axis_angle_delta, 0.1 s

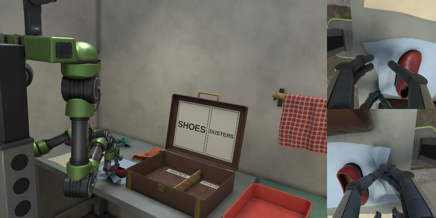R 395 -65 832, 0 0 -100, -100 0 0, 0, tips 0 -7 145, 12 4 146, -12 4 146. L 394 67 847, 0 0 -100, 100 0 0, 31, tips 0 23 144, 12 -25 146, -12 -24 146. Base. Camera -603 -1075 1532, 80 56 -23, 58 -81 5

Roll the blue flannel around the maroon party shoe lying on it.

right position: -0.4 0.0 -0.5; rotation: 0.18 0.80 -0.58 0.1; thumb: 0.0 2.7 -1.7; index: 0.0 -2.1 -1.2; middle: 0.0 -2.1 -1.2
left position: -0.4 -0.1 -0.2; gripper: 2.6; thumb: 0.0 -0.5 -0.1; index: 0.0 0.4 -0.1; middle: 0.0 0.4 -0.1
base: 0.0 0.0 0.0
